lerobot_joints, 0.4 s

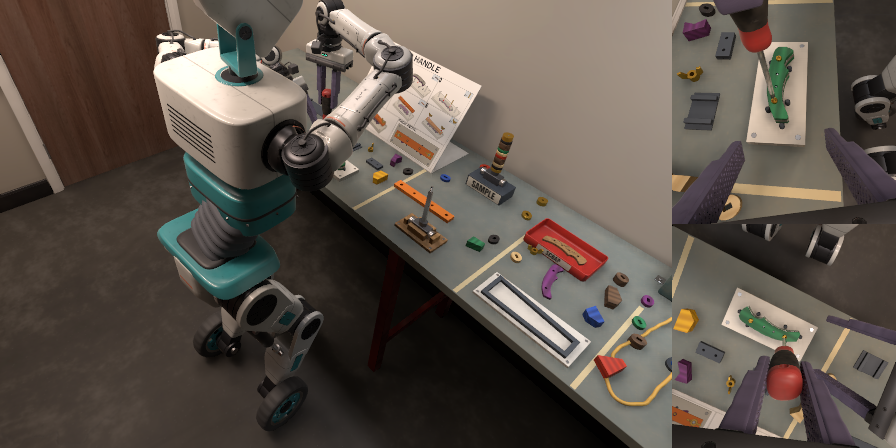R joints 107 -4 -90 73 -74 94 65, 429 87 207, 0 0 -100, -22 98 0, 33. L joints 63 66 -71 115 101 -62 -42, 412 161 70, 6 -57 -82, -99 -10 0, 90. Torso joints 324. Base. Camera -446 -780 889, 53 49 -70, 71 -71 5
{"right_j1.pos": 106.8, "right_j2.pos": -4.0, "right_j3.pos": -89.6, "right_j4.pos": 72.7, "right_j5.pos": -73.8, "right_j6.pos": 94.5, "right_j7.pos": 64.7, "right_grip.pos": 26, "left_j1.pos": 63.0, "left_j2.pos": 66.0, "left_j3.pos": -70.7, "left_j4.pos": 115.5, "left_j5.pos": 100.7, "left_j6.pos": -62.1, "left_j7.pos": -42.2, "left_grip.pos": 70, "t1.pos": 324.2, "forward.pos": 0.0, "left.pos": 0.0, "turn_left.pos": 0.0}

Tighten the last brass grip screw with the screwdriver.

{"right_j1.pos": 104.3, "right_j2.pos": -4.0, "right_j3.pos": -86.1, "right_j4.pos": 73.0, "right_j5.pos": -77.1, "right_j6.pos": 96.7, "right_j7.pos": 14.9, "right_grip.pos": 0, "left_j1.pos": 62.9, "left_j2.pos": 66.0, "left_j3.pos": -70.7, "left_j4.pos": 115.4, "left_j5.pos": 100.7, "left_j6.pos": -62.1, "left_j7.pos": -42.2, "left_grip.pos": 70, "t1.pos": 324.2, "forward.pos": 0.0, "left.pos": 0.0, "turn_left.pos": 0.0}
